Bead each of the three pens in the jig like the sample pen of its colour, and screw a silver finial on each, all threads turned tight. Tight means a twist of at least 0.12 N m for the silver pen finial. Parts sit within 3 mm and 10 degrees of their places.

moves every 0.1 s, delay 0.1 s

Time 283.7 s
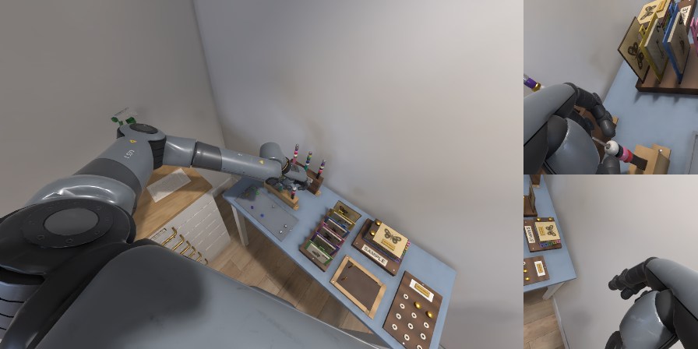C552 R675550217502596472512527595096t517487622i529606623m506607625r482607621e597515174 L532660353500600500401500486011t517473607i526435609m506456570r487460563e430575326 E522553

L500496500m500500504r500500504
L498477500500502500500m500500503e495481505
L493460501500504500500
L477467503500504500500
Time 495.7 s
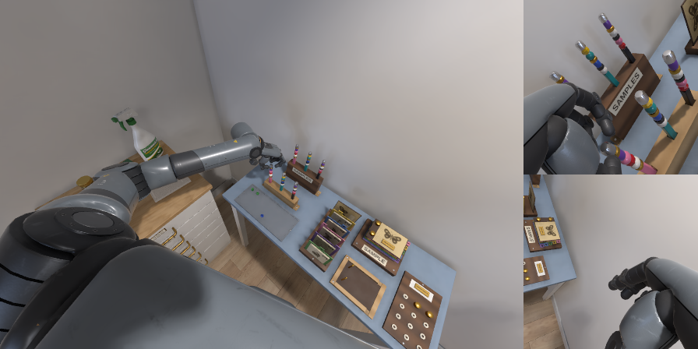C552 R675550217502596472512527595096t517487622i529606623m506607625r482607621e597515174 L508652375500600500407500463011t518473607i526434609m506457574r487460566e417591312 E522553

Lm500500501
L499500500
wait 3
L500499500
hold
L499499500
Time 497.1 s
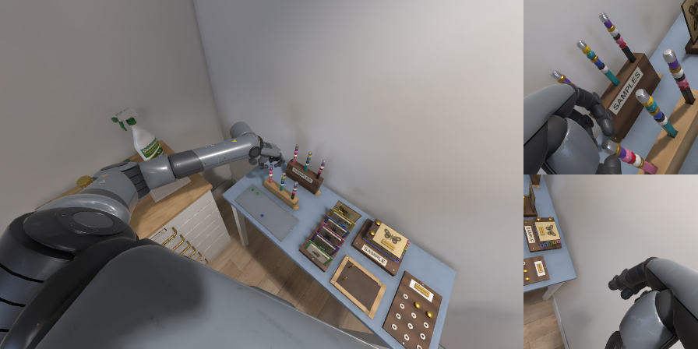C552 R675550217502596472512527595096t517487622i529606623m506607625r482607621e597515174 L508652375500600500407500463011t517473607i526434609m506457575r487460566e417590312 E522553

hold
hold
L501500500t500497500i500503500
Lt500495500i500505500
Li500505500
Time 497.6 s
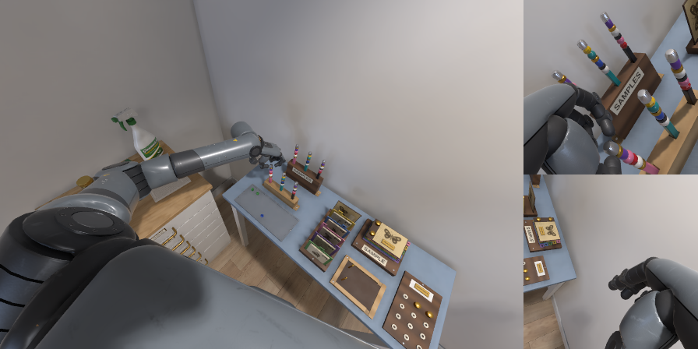C552 R675550217502596472512527595096t517487622i529606623m506607625r482607621e597515174 L509652375500600500407500463009t517471607i526436609m506457575r487460566e418591312 E522553

Li500505500
Li500505500
L500500500500501500500t500499500i500505500
L500500499500507500500t500501500i500501499
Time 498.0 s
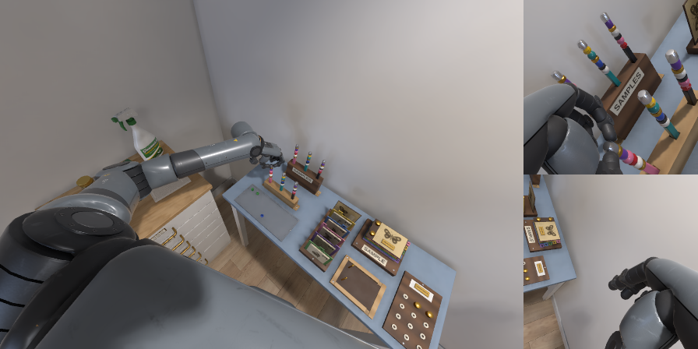C552 R675550217502596472512527595096t517487622i529606623m506607625r482607621e597515174 L509652375500600500407500463003t517468608i525442610m506457575r487460566e418591312 E522553

L500500497500514500500t500498499i500502498m500500498r500500499
L500500498500514500500t501495497i500504496m500500497r500500497
L500500499500510500500t501494497i500505497m500500497
L500500500500505500500t501493497i500507497m500500497r500500497
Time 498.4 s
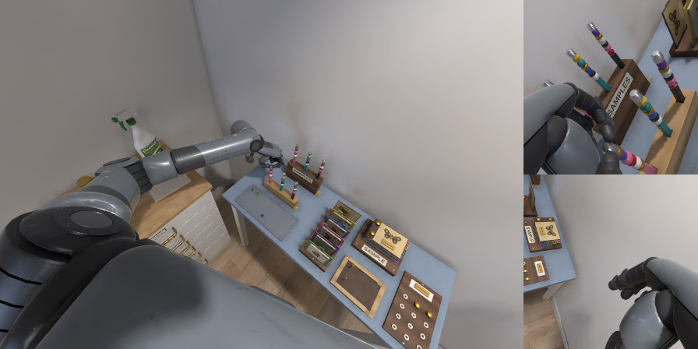C552 R675550217502596472512527595096t517487622i529606623m506607625r482607621e597515174 L509652375500600500402500479002t518468607i525443608m506456573r487460564e419588314 E522553

Lm500500497r500500497
Lt500495498i499506498m500500497r500500497
Lt500497499i500503499m500500497r500500497
Lm500500497r500500497
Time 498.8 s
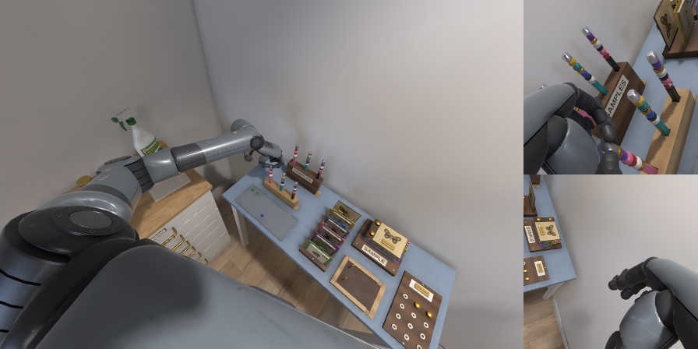C552 R675550217502596472512527595096t517487622i529606623m506607625r482607621e597515175 L509652375500600500402500482002t517468607i525443609m506456569r487460561e419588315 E522553

Lm500500497r500499498
Lm500499498
L499501500
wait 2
Lt500498499i500502499
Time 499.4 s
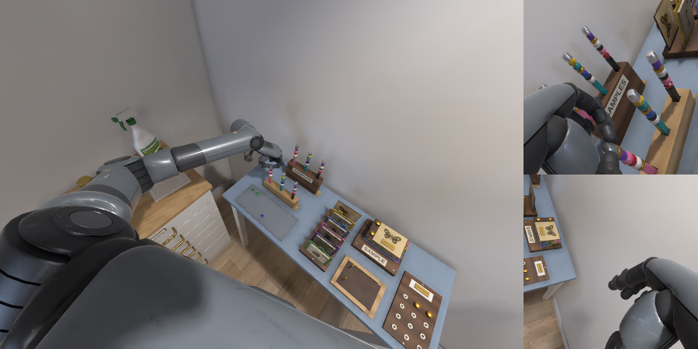C552 R675550217502596472512527595096t517487622i529606623m506607625r482607621e597515175 L509652375500600500402500482002t517468607i525443609m506455565r487459558e419588315 E522553

Lt500499500i500501500
Lt500501500i500499500
Lt500501500
Lt500502500i500498500
Lt500503500i500497500
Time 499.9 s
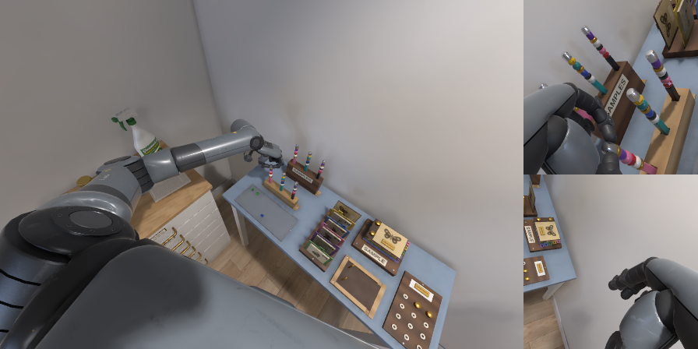C552 R675550217502596472512527595096t517487622i529606623m506607625r482607621e597515174 L509652375500600500402500482004t517469607i525442609m506455565r487459558e419588314 E522553

Lt500505500i501493500m500500501r500500501
Lt500503500m500501505r500501504
Lm500501507r500501506
Lm500500506r500501506
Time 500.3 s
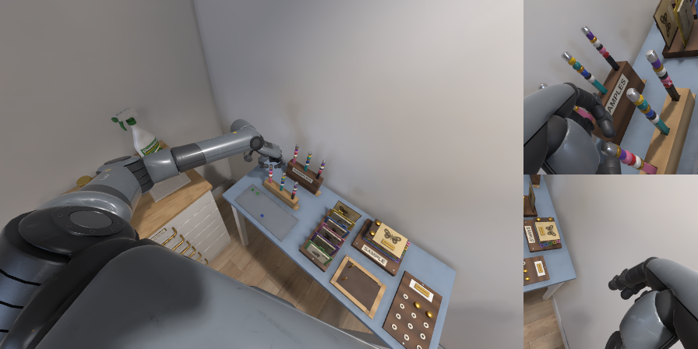C552 R675550217502596472512527595096t517487622i529606623m506607625r482607621e597515174 L509652375500600500402500482011t517473607i526435609m506457570r487460562e419588314 E522553

Lm500500504r500500504
L499500500
L498499500m500500502
L498499500r500500501
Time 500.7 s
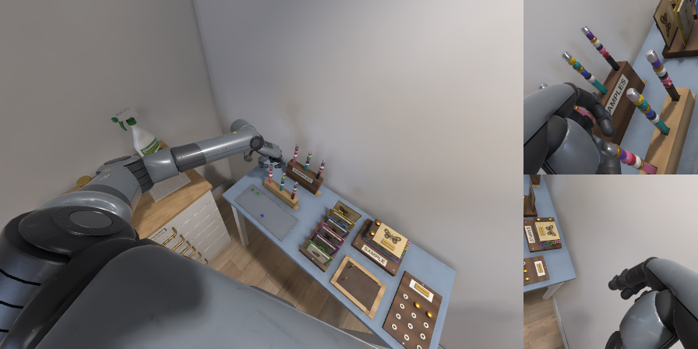C552 R675550217502596472512527595096t517487622i529606623m506607625r482607621e597515174 L508652375500600500402500482011t517473607i526435609m506456574r487460566e419588314 E522553

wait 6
L500499500
hold
hold
hold
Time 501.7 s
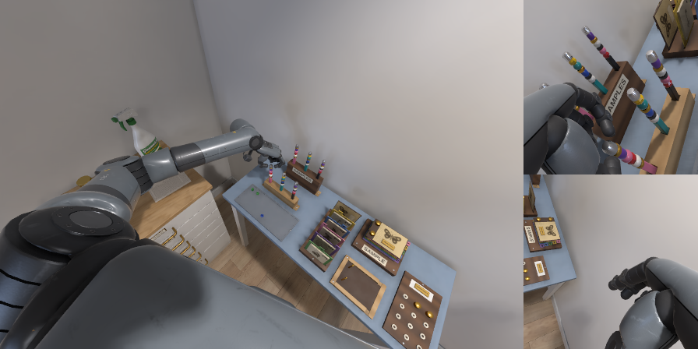C552 R675550217502596472512527595096t517487622i529606623m506607625r482607621e597515174 L508652375500600500402500482011t517473607i526435609m506456575r487460567e419588314 E522553

L500500500500499500500t500499500i500502499
L500500500500498500500t501497499i500504498m500500498r500500498
L498500499500498500500t500499500i500501500m500500499r500500499
L497500499500495500500i500499501m500500501r500500501
L497501500500482501500i500498501m500500501r500500501
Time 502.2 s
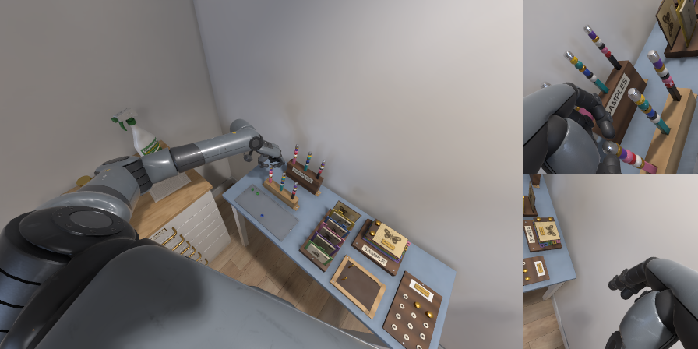C552 R675550217502596472512527595096t517487622i529606623m506607625r482607621e597515174 L508652375500600500402500479009t518471607i525437608m506456574r487460566e418588314 E522553

L498501500500470501500
L500500499500464499500
L501499499501465499500
L501500500501478500500
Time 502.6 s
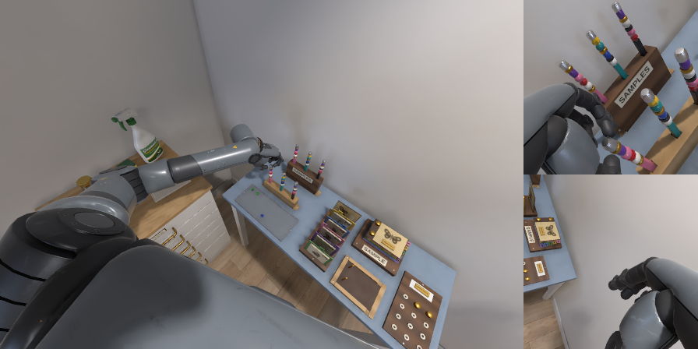C552 R675550217502596472512527595096t517487622i529606623m506607625r482607621e597515174 L507652375500600500421499439010t517472607i526436609m506456575r487460567e416596307 E522553

hold
L499501501500499500500
hold
L500500500t500498500i500503500
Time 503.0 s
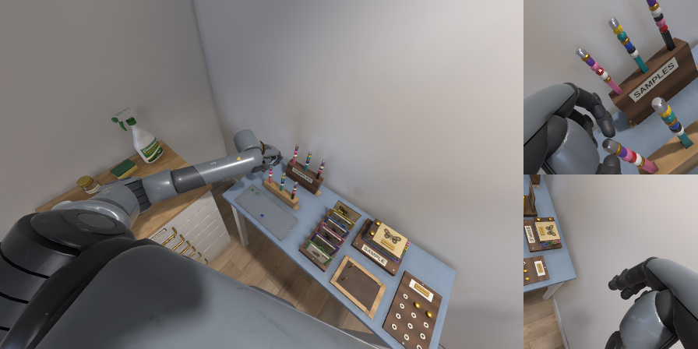C552 R675550217501596472512527595096t517487622i529606623m506607625r482607621e597515174 L507652375499600500429500429010t517472607i526436609m506456575r487460567e417597306 E522553

L502499501t500495500i500505500
L503500502i500505500
Li500505500
Li500505500
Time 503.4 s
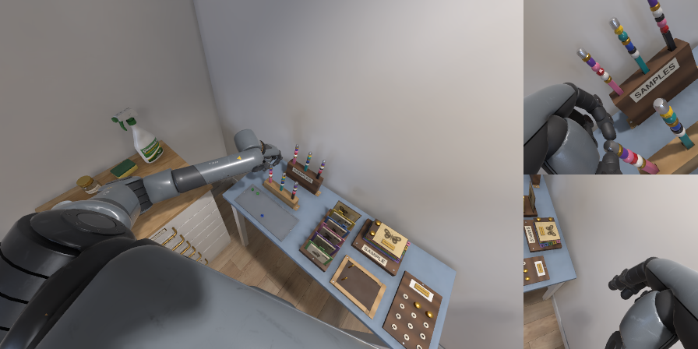C552 R675550217502596472512527595096t517487622i529606623m506607625r482607621e597515175 L508652375499600500429500430003t517468607i525441609m506456575r487460567e418597306 E522553

L501500500t501500499i500503498
L500500500t501492496i499509494m500500497r500500498
Lt503484491i499515489r500500497
L500500500500501500500t503482491i499516489m500500497r500500497
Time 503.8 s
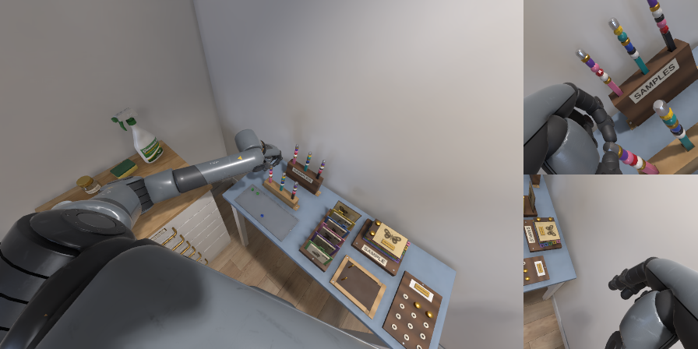C552 R675550217502596472512527595096t517487622i529606623m506607625r482607621e597515174 L508652375500600500429500430002t517468606i525443608m506456573r487460565e418597306 E522553

L501500499500507500500t503482492i499517490m500500497r500500497
L501500499500513500500t502486494i499514492m500500497r500500497
L500500499500510500500t501491497i499510495m500500497r500500497
L499501500500504500500t501492497i499509495m500500497r500500497
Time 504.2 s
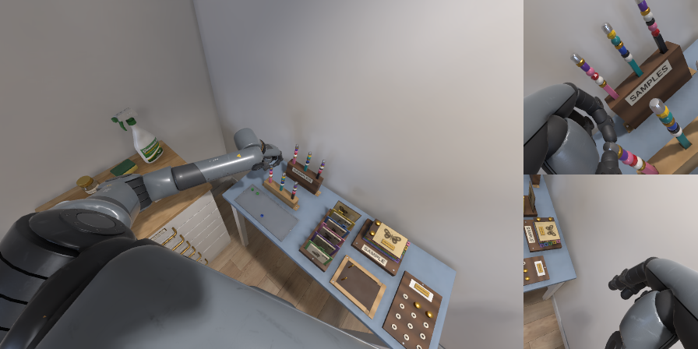C552 R675550217502596472512527595096t517487622i529606623m506607625r482607621e597515175 L509652375500600501421500439001t517467607i525443609m506456569r487460561e417595308 E522553

Lm500500497r500500497
Lm500500497
L500501499499502500500t502488495i499512493m500500497r500499498
L500501500499511501500t503486493i499514491m500499498
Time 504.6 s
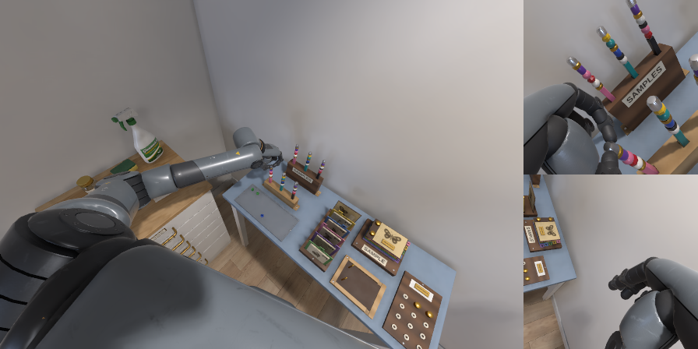C552 R675550217502596472512527595096t517487622i529606623m506607625r482607621e597515175 L509652375500600501420500440001t517467607i525443609m506456565r487460558e417594308 E522553

L501501500500521501500t503484492i499515490m500499498r500499499
L501501500500526500500t503482491i498517489r500498499
L501501500500525500500t503484493i499515491
L501500499500516500500t502487494i499513492
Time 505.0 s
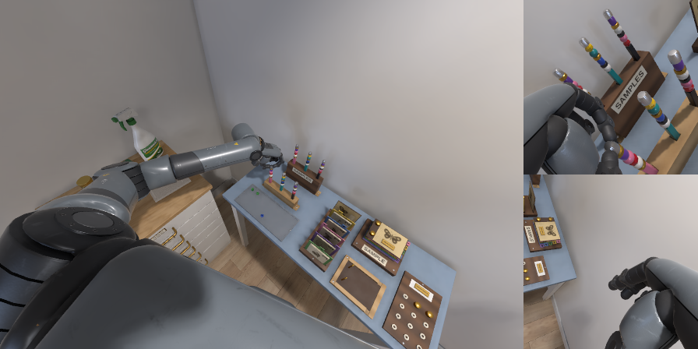C552 R675550217502596472512527595096t517487622i529606623m506607625r482607621e597515174 L509652375500600501406500467001t517467607i525444609m506455563r486458557e418588314 E522553

L500500499t501489495i499511493
Lt501487494i499513492
Lt502484492i499515490
Lt502482490i498518488
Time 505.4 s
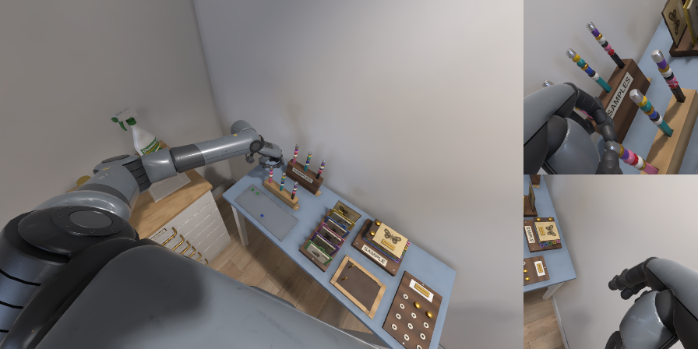C552 R675550217502596472512527595096t517487622i529606623m506607625r482607621e597515174 L509652375500600501403500476001t518467607i525444609m506455563r486457556e418587315 E522553

L499501500t502481490i498518487
L499501501
hold
hold
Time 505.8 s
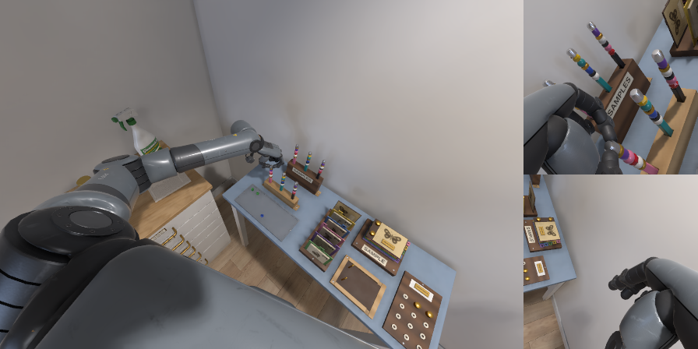C552 R675550217502596472512527595096t517487622i529606623m506607625r482607621e597515175 L509652375500600501403500476001t518467607i525444609m506455563r486457556e418587315 E522553

L499501500
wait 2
Lt502485493i499514491
Lt501495498i500505497
Lt500501500i500499500
Lt500501500
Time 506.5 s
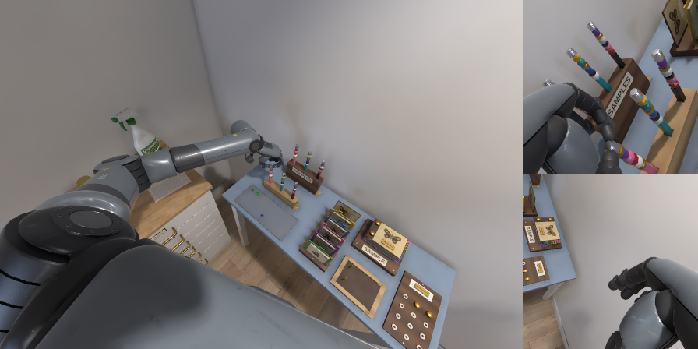C552 R675550217502596472512527595096t517487622i529606623m506607625r482607621e597515175 L509652375500600501403500476002t518467607i525443609m506455563r486457556e418587315 E522553

Lt500502500i500498500
Lt500502500i500498500
Lt500506500i501493500m500500502r500501502
Li501493500m500501506r500501505
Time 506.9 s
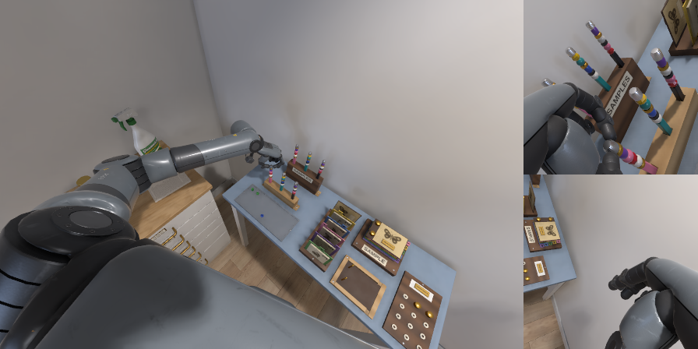C552 R675550217502596472512527595096t517487622i529606623m506607625r482607621e597515174 L509652375500600501403500476007t518471607i525439609m506455564r486457557e418587314 E522553

Lt500502500m500502507r500501505
L500499500i500499500m500501507r500501505
Lm500500506r500501505
L499499500r500501504
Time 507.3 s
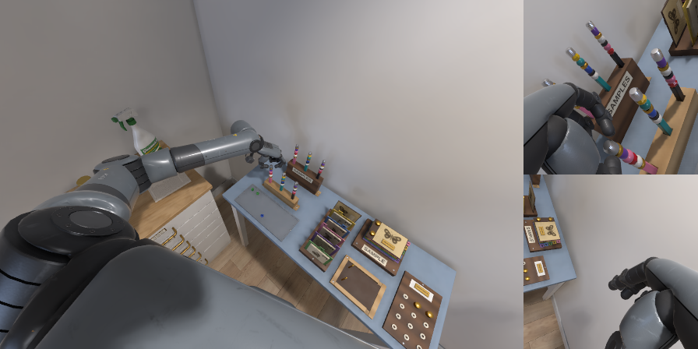C552 R675550217502596472512527595096t517487622i529606623m506607625r482607621e597515174 L509652375500600501403500476011t518473607i526435609m506457573r487459564e418587315 E522553

L497499500r500501503
hold
hold
L500500500
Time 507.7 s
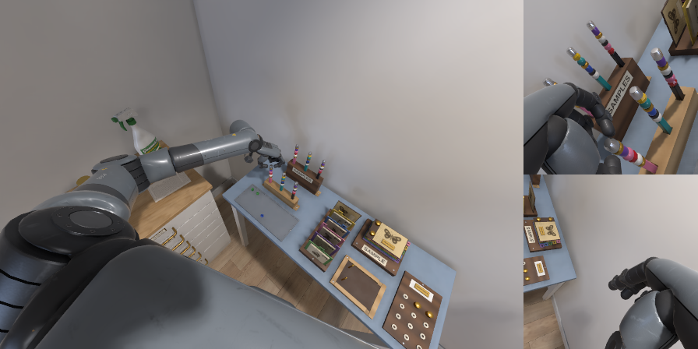C552 R675550217502596472512527595096t517487622i529606623m506607625r482607621e597515174 L508652375500600501403500476011t518473607i526435609m506456574r487460567e418587314 E522553

hold
L500499500
L500493500
L500486500
L500483500
L501482499500499500500
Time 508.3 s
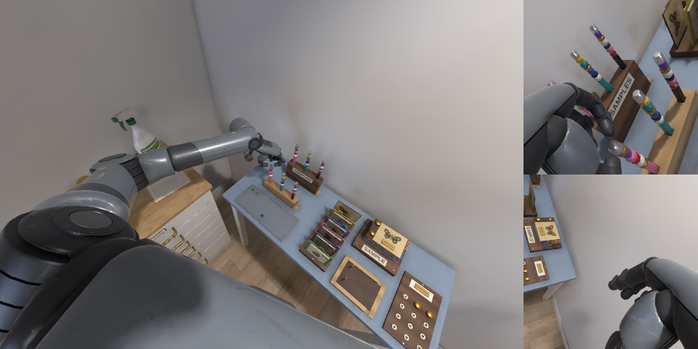C552 R675550217502596472512527595096t517487622i529606623m506607625r482607621e597515174 L508648375500600501403500476011t518473607i526435609m506456574r487460567e416586315 E522553

L509486492500493500500
L518490484499487500500
L522495480499484500500
L522498480500482500500
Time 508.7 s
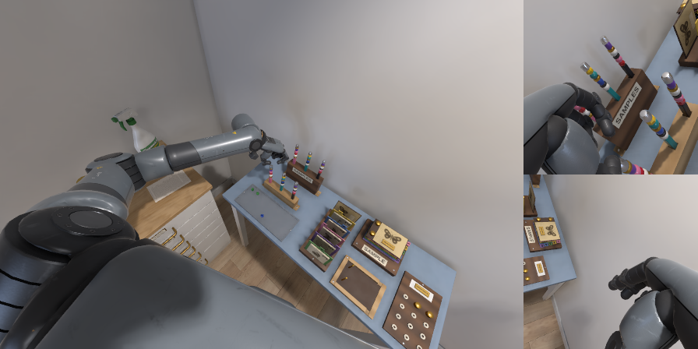C552 R675550217502596472512527595096t517487622i529606623m506607625r482607621e597515174 L513643371500600500407500464011t518473607i526435609m506456574r487460567e417587313 E522553

L519508483500482500500
L515515487500484500500
L508512493500490500500
hold
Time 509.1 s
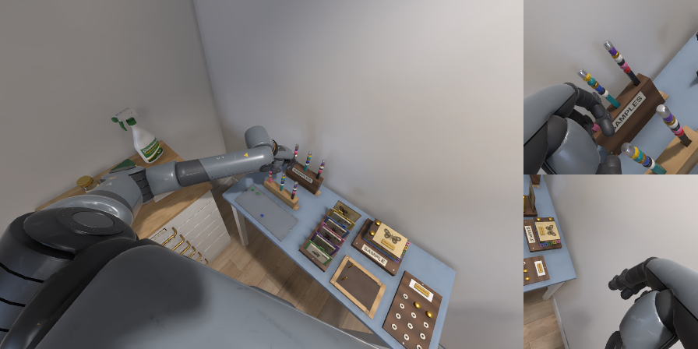C552 R675550217502596472512527595096t517487622i529606623m506607625r482607621e597515175 L520646364499600500419499442011t518473607i526435609m506456574r487460567e420595310 E522553

hold
L499500500
hold
L500500500
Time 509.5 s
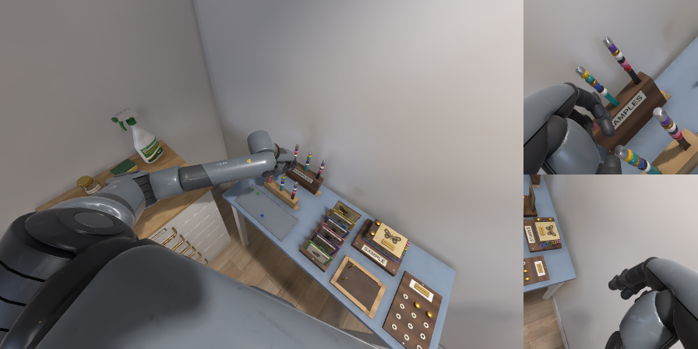C552 R675550217502596472512527595096t517487622i529606623m506607625r482607621e597515174 L521647364499600500419499441011t518473607i526435609m506456574r487460567e421596310 E522553

L501501500
L501506500
L501512500
L500513500
L500510500
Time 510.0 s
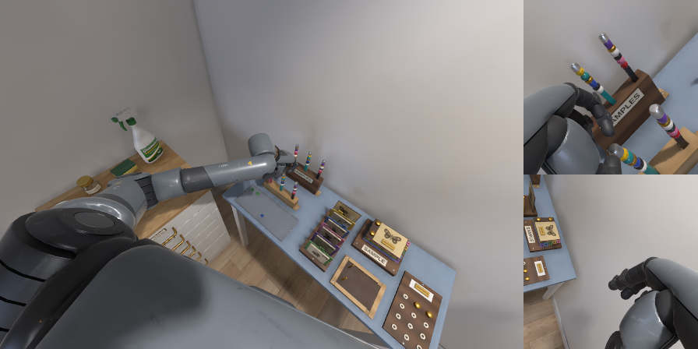C552 R675550217502596472512527595096t517487622i529606623m506607625r482607621e597515174 L521651364499600500419499441011t518473607i526435609m506456574r487460567e422597309 E522553

L500505500
hold
hold
L499500500500499500500
L499500500500498500500t500498500i500502499r500500499
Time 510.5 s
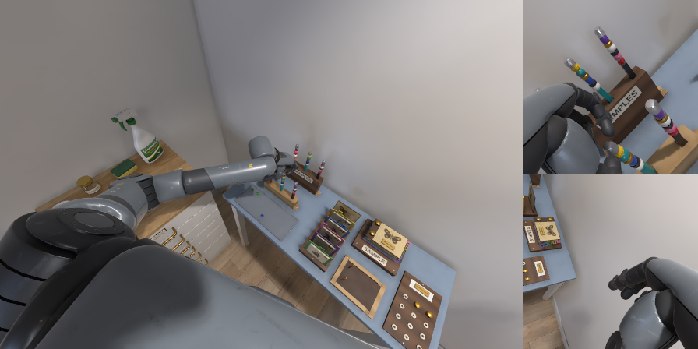C552 R675550217502596472512527595096t517487622i529606623m506607625r482607621e597515174 L521652364499600500419499441011t518473607i526435609m506456574r487460567e422598309 E522553

L499500499500497500500t499499500i500501500r500499500
L498500499501494500500t500498500i500502500
L498500499500479500500t500500501i500500501r500500501
L500499499500465500500
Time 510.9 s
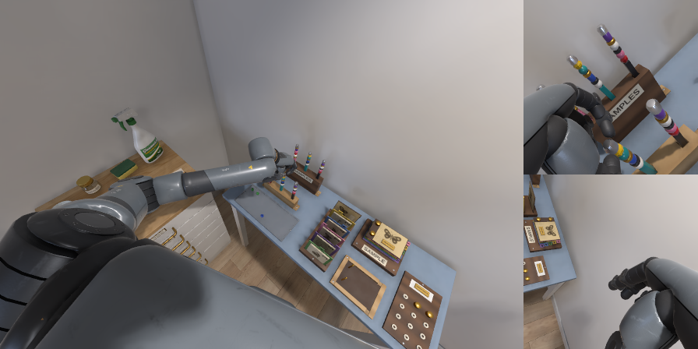C552 R675550217502596472512527595096t517487622i529606623m506607625r482607621e597515174 L520652364499600500425500434009t517471607i525436609m506456574r487459566e423601306 E522553

L501499499501473500500i500499500
L501500500501489500500
hold
hold
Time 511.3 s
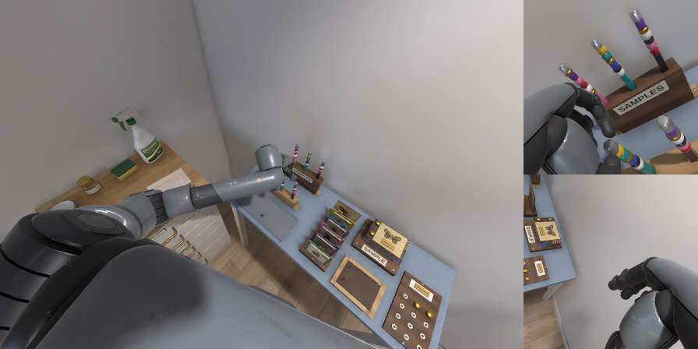C552 R675550217501596472512527595096t517487622i529606623m506607625r482607621e597515175 L520652364500600500449500414009t518472608i526436609m506456574r487460567e427606302 E522553

L499500500
hold
L500499500t500495499i500505500
L501499501
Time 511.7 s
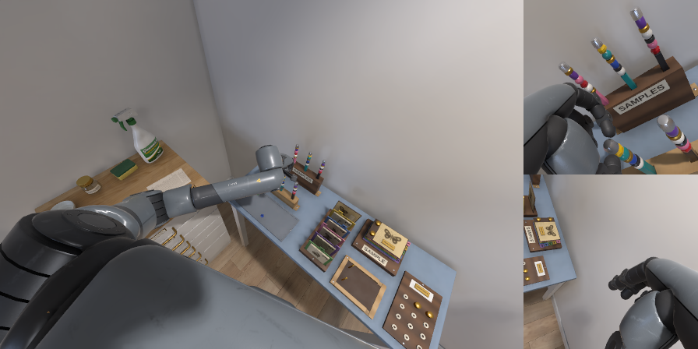C552 R675550217502596472512527595096t517487622i529606623m506607625r482607621e597515174 L521652363500600500449500414009t518472608i526436609m506456574r487460567e427606302 E522553

Lt500496500i500505500
Li500505500
Lt500503500i500501500
Lt501495497i500507496m500500499r500500498
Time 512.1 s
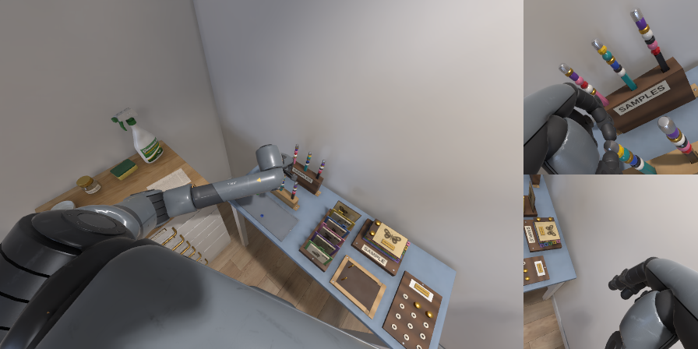C552 R675550217502596472512527595096t517487622i529606623m506607625r482607621e597515174 L521652364499600500449500414002t517468608i525442609m506456574r487460567e427606302 E522553

Lt502486492i499513491m500500497r500500497
Lt503481490i499516489r500500497
L500501500500504500500m500500497r500500497e495495505
L498501500500512500500t504480490i499518488m500500497r500500497e490490507
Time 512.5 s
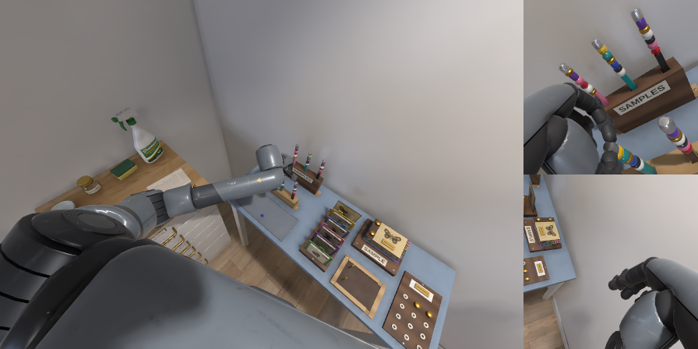C552 R675550217502596472512527595096t517487622i529606623m506607625r482607621e597515174 L521652364500600500448500414001t517467606i525443608m506456572r487460564e426605303 E522553

L497501500500513500500m500500497r500500497
L499501500499507500500t503480490m500500497r500500497
Lm500500497r500500497
hold
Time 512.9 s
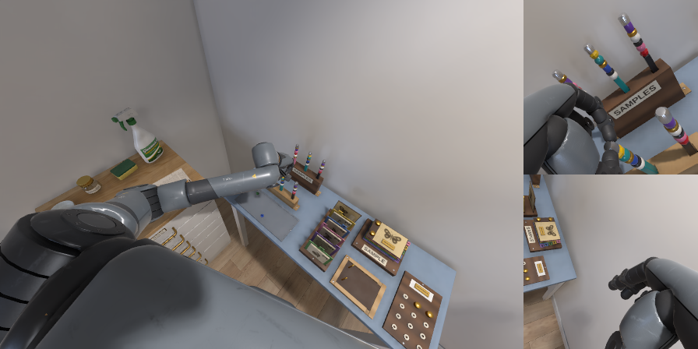C552 R675550217502596472512527595096t517487622i529606623m506607625r482607621e597515175 L520652364500600500437500422001t518467607i525443609m506456568r487460560e424602305 E522553

Lm500500497r500499498
L500501500500505500500
L500502500500514500500
L501502500500520500500m500499499r500499499
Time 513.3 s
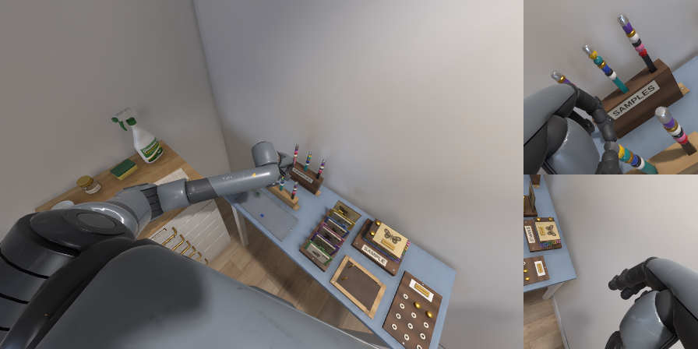C552 R675550217502596472512527595096t517487622i529606623m506607625r482607621e597515175 L520652364500600500433500426001t518467607i525443609m506456565r487459558e423601306 E522553

L501501500500522501500
L501501499499517500500
L501501499499508500500
Lt502483491i499517489r500499499
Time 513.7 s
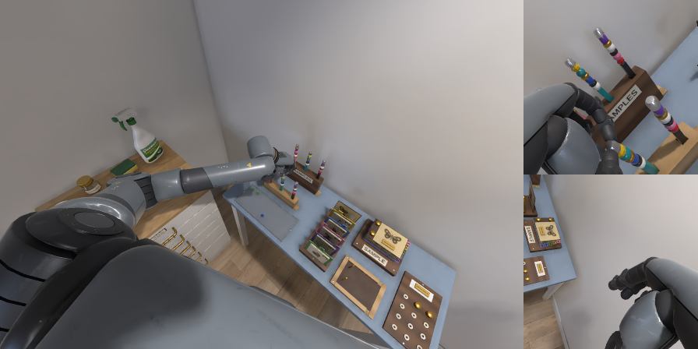C552 R675550217502596472512527595096t517487622i529606623m506607625r482607621e597515174 L520652364500600500416500446001t518466607i525443608m506455564r487458557e421596309 E522553

Lt502481490i498519488
hold
L500501500
Lt503481489
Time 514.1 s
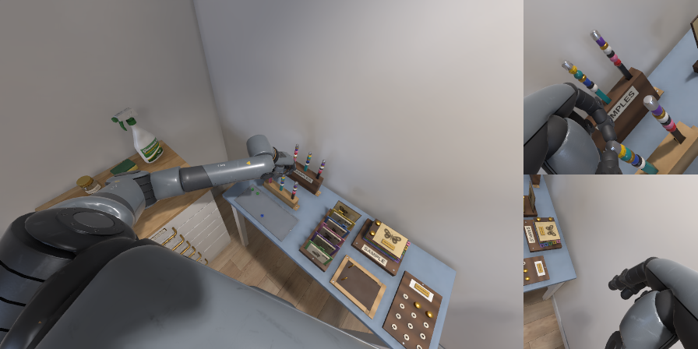C552 R675550217502596472512527595096t517487622i529606623m506607625r482607621e597515175 L520652364500600500416500446001t517466607i525443609m506455564r486457556e421596310 E522553

L500501501
hold
hold
hold
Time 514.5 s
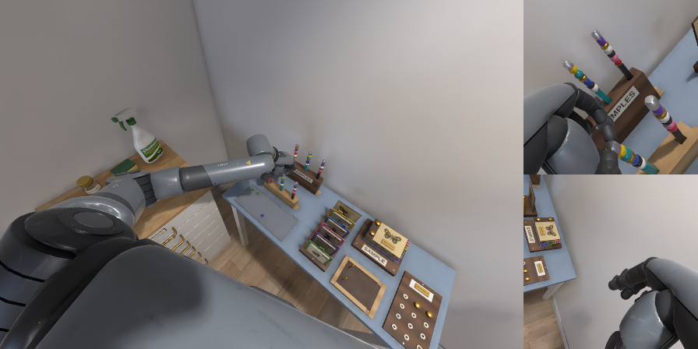C552 R675550217502596472512527595096t517487622i529606623m506607625r482607621e597515175 L520652364500600500416500446000t517466607i525443609m506455564r486457556e421595310 E522553

Lt501490495i499510494
Lt500500499i500501500
Lt500501500i500499500
Lt500502500i500498500
Lt500502500i500498500
L499500501t500503500i500497500
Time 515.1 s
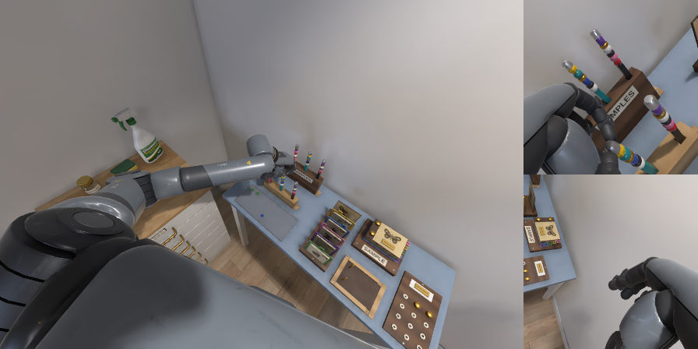C552 R675550217502596472512527595096t517487622i529606623m506607625r482607621e597515174 L520652364499600500416500446004t516469607i525441609m506455564r486457556e421596310 E522553

Lt501506501i501493500m500501504r500502504
Lt501503501m500501507r500503506
L500500500m500501507r500502508
Li500499500m500500506
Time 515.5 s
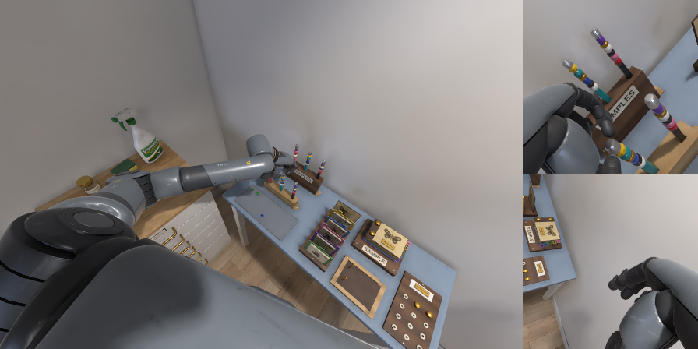C552 R675550217502596472512527595096t517487622i529606623m506607625r482607621e597515174 L520652364499600500416500446011t517473608i526435609m506457570r487460562e421595310 E522553

Lm500500504r500500504
L498499499
hold
Lm500500501r500500501
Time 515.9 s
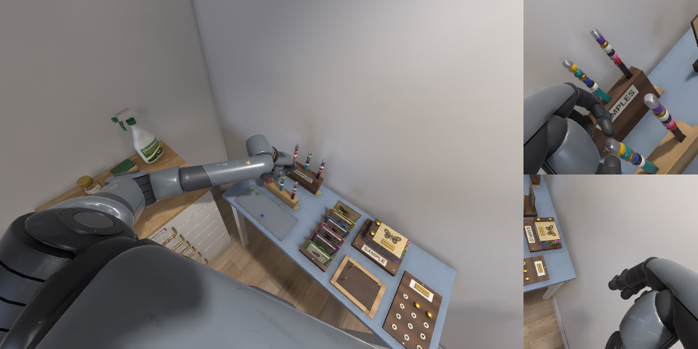C552 R675550217502596472512527595096t517487622i529606623m506607625r482607621e597515174 L520652364499600500416500446011t517473608i526434609m506457574r487460566e420595310 E522553

hold
hold
L500493500
L500486500
L500482500
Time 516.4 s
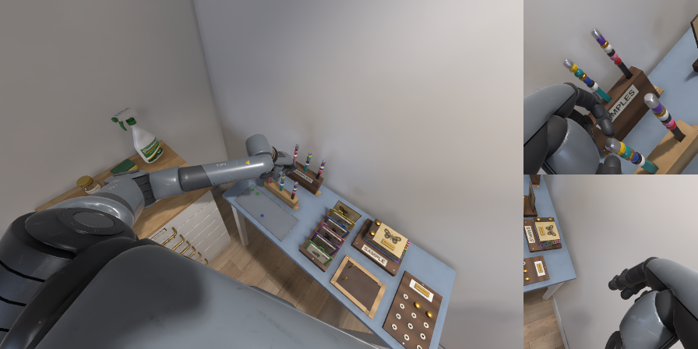C552 R675550217502596472512527595096t517487622i529606623m506607625r482607621e597515174 L520650364500600500416500446011t517473608i526434609m506457575r487460567e420594310 E522553

L497481499
L486475495500503500500
L472470491500506500500
L462470494500506500500
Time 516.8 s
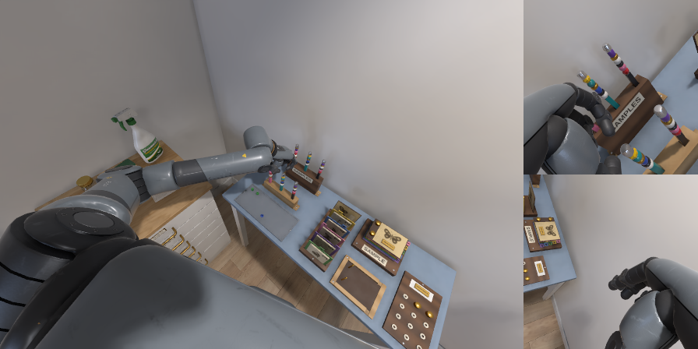C552 R675550217501596472512527595096t517487622i529606623m506607625r482607621e597515174 L516640363500600501414500449011t517473608i526434609m506457575r487460567e412588310 E522553

L457474500499506500500
L455478505499507500500
L455481508500507500500
L455481510500507500500
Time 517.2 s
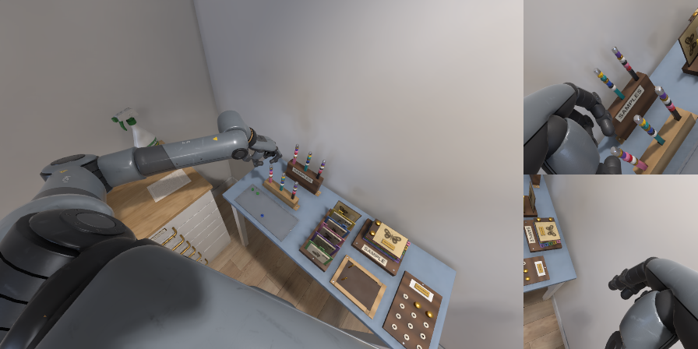C552 R675550217502596472512527595096t517487622i529606623m506607625r482607621e597515175 L498629363500600501410500457011t517473608i526434609m506457575r487460567e398574305 E522553

L455481510499506501500
L454481509499506501500
L457483508499506500500
L473489505500504500500
